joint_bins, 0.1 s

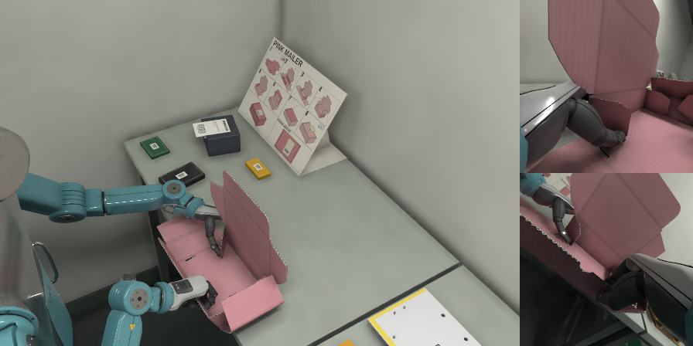R joints 13 11 -45 126 -27 -83 43, 434 -70 40, 29 0 -96, 96 0 29, 0, tips 15 36 124, 21 48 125, 6 49 125. L joints 36 19 -27 65 106 -45 -33, 574 67 25, -5 -84 -53, -89 28 -35, 57, tips 18 -12 124, 21 -84 126, 4 -84 125. Torso joints 294. Base. Camera 224 -707 1037, 37 65 -66, 87 -49 0

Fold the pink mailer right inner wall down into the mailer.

129 129 127 128 128 128 129 0 129 128 127 128 128 128 128 127 127 128 125 130 122 130 126 121 168 128 128 128 128 128 128 128 128 128 128 128 128 128
